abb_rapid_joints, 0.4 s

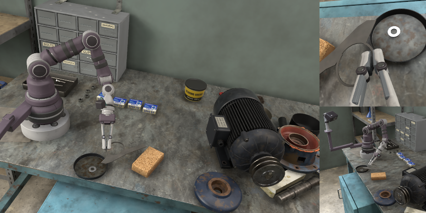R joints -34 57 -14 115 39 14 -90, 264 -84 55, 23 -73 -64, -96 -29 -1, 2. Camera 483 -769 711, -7 83 -56, 98 17 12
MoveAbsJ [-33.9,56.8,-14.2,114.6,39.2,13.8,-89.7], vmax, fine, tool0;
g_MoveTo 2.4;

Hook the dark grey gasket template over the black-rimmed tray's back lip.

MoveAbsJ [-37.6,59.1,-7.6,136.3,40.2,4.8,-66.1], vmax, fine, tool0;
g_MoveTo 0.0;
